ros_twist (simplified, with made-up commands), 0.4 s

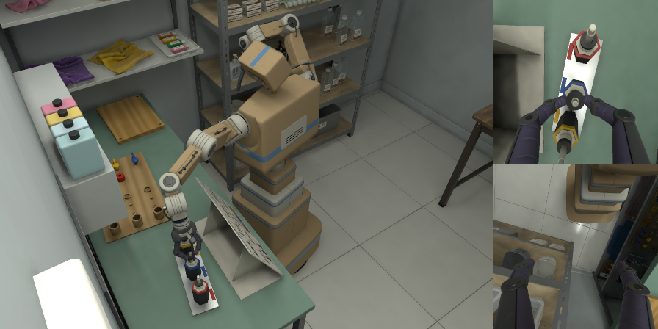R 314 -146 238, 0 0 -100, 0 100 0, 126, tips 0 -74 146, 0 74 147. L -224 743 146, -20 3 -98, 20 98 0, 23, tips 0 19 146, 0 -20 146. Base. Camera -976 1237 1400, 50 -53 -68, -73 -68 -1

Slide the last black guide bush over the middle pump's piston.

right_twist: {linear: {x: 0.000, y: 0.000, z: 0.000}, angular: {x: 0.00, y: 0.00, z: 0.00}}
right_gripper: {position: 0.126}
right_thumb: {thumb_x: 0.000, thumb_y: 0.000, thumb_z: 0.000}
right_index: {index_x: 0.000, index_y: 0.000, index_z: 0.000}
left_twist: {linear: {x: 0.001, y: 0.000, z: -0.048}, angular: {x: 0.00, y: 0.00, z: 0.00}}
left_gripper: {position: 0.008}
left_thumb: {thumb_x: 0.000, thumb_y: 0.000, thumb_z: 0.000}
left_index: {index_x: 0.000, index_y: 0.000, index_z: 0.000}
cmd_vel: {linear: {x: 0.000, y: 0.000}, angular: {z: 0.000}}
